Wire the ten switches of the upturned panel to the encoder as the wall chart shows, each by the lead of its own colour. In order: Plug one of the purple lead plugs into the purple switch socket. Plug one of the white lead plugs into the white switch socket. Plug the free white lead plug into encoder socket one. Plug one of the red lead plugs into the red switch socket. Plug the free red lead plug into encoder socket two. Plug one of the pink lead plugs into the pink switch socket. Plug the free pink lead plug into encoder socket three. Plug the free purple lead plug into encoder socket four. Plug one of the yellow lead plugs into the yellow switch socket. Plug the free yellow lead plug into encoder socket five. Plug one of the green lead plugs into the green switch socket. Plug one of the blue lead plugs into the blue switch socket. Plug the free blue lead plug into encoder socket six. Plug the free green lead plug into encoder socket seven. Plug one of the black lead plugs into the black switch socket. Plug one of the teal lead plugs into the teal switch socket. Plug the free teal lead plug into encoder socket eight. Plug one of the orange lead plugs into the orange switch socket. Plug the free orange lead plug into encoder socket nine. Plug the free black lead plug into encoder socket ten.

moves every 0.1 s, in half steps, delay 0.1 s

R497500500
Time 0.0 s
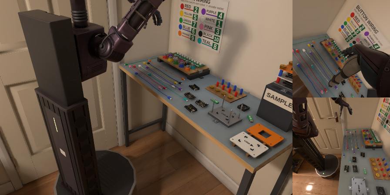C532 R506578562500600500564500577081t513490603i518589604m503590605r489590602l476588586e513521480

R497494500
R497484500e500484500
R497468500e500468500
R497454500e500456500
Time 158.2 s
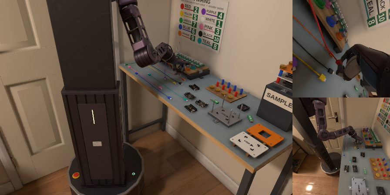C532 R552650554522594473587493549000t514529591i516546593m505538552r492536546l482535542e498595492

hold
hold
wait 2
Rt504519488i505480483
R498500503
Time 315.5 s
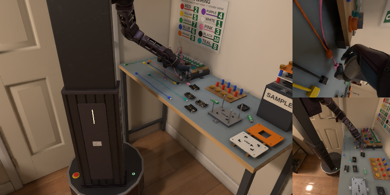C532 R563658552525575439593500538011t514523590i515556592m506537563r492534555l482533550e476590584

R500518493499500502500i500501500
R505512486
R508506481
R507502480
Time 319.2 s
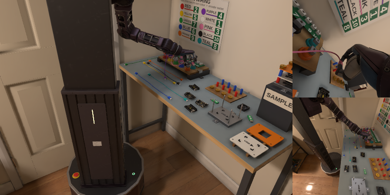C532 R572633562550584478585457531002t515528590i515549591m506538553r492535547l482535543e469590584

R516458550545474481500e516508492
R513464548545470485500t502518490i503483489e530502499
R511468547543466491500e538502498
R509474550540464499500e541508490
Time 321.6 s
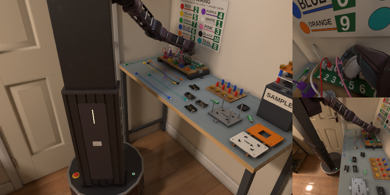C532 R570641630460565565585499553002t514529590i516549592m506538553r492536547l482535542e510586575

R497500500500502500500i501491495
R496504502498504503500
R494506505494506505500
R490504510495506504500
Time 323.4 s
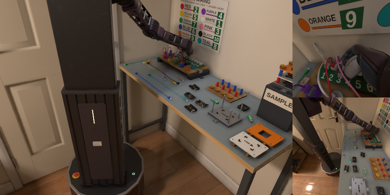C532 R567642633461566564587503549003t515528591i515549592m506538552r492536546l481536542e506586577

R500502500507494493500
R498506499502496497500
R498506499
R497504498500496500500
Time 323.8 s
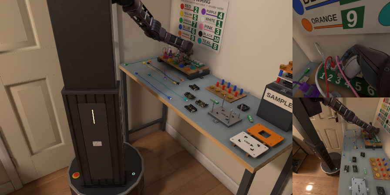C532 R568643634461565565585498553003t515528591i515549592m506538552r492536546l481536542e509586575

R498504499498492499500
R497504500497488498500t500511495i502489494m500500501
R497506500495486497500t500513494i503487493
R497504500495488497500t500514492i503486491
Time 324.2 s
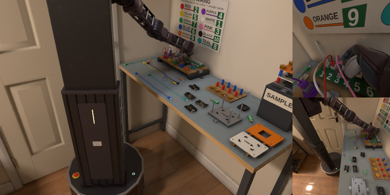C532 R568644634458566562582498558003t516528590i515549592m506538552r492536546l481536542e512585573

R496504499495496497500t501516491i504484490
R494504501495502497500t501518490i504483489
R494504501t501519489i504482488
hold
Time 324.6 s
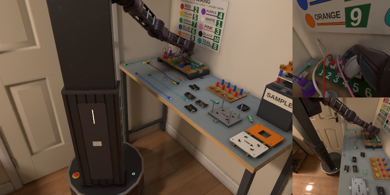C532 R568644633458569559580498560003t516528590i515549592m506538553r492536546l481536542e514585572

hold
R494506501501504496500
R494508501499508492500
R493508503492506487500
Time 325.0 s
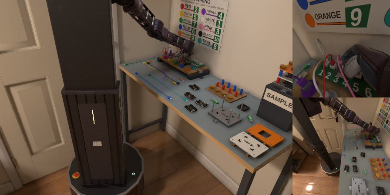C532 R568644633460569560581496558003t517528590i515549592m506538553r492536546l481536542e512585573

R492506504484500484500
R493506503485494487500
R495508504489492492500
R497508500503496502500
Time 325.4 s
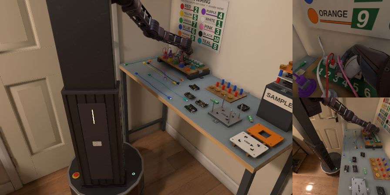C532 R567645634467577554580493559003t517528590i515549592m506538553r492536546l481536542e507586576

R497508498515502510500
R498508496519510511500
R498510496514514508500
R496508499503508502500
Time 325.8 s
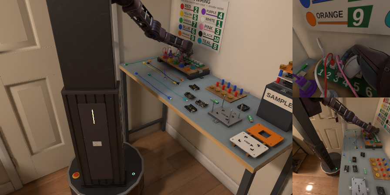C532 R568645633464570562582492556003t517528590i515549592m506538553r492536546l481536542e509586574

R494508501494502498500
R495508504492498497500
hold
hold
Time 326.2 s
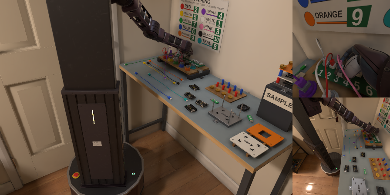C532 R568645633466572561583493555003t517528590i515549592m506538553r492536546l481536542e508587575

R496508502499498502500t500521487i505480486r500500501
R496508502497496500500t500524483i505477482
R496508502491492496500t501525483i506476481
R495508504484488491500
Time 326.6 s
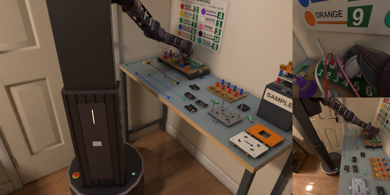C532 R568645633465572560582493556003t517528590i515549592m506538553r492536547l481536542e508587575

R495508504484488491500
R495508504491490496500
R497506500502494504500
R497508498515502510500
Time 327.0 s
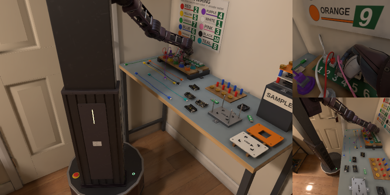C532 R567646634464578551578495562003t517528591i515549592m506538553r492536547l481536542e509586575

R497508498518510513500
R497508498513514509500
R496508499503510502500e490500507
R496506502495502497500
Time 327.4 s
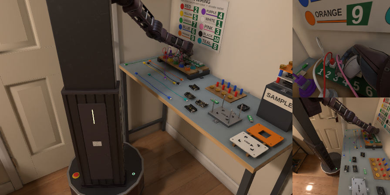C532 R568646633463570561582494557003t517528591i515549592m506538553r492536547l481536543e511586573

R496506502492498497500
hold
R496506502498500499500
hold
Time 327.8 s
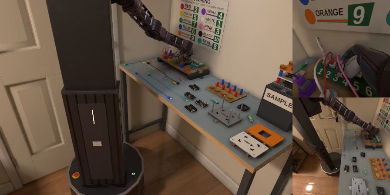C532 R568646633464572559582494557003t517528591i515549592m506538553r492536547l481536543e510586575

hold
R497502500t500514493i503486492
R497498500t500499500i500499500
R498498499t500498500i500502500
Rt500496500i500504500
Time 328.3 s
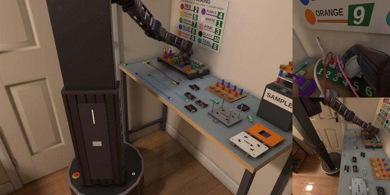C532 R568646633464573559582494557003t516528591i515549592m506538553r492536547l481536543e509586575

hold
R498498499502500501500
R502494494t499500500m500499503r500500501l500498502
R508488486t499499500i500502500m500499506r500500503l501498504
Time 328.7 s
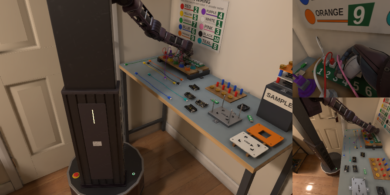C532 R568646633464572559582494557008t516524591i515553592m506538553r492536547l481536543e509586575

R514480473m500498506r500499503l500499503
R519472467498502499500t498498500i499503500m500500506r500498506l501499504
R514462463493512495500t499498500l500499503
R507452463489524492500t499499500m499501503l500499503
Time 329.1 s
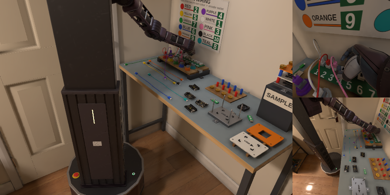C532 R571642629464573559582494557009t515524591i515555592m506536559r492535551l482534546e509586575

R496440458484536488500r500500502l500499502
R494426447479544488500l500500501e412484558
R489418436475546490500l501500501e417470559
R486414426473548493500e428460557
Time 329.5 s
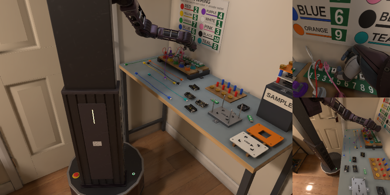C532 R572631620483581557592493538011t514523591i514556592m505537562r492534555l482532549e493586584

R475412414467542499500
R465418407459534506500
R455446412451514510500e471454534
R448478421446498514500e481448533
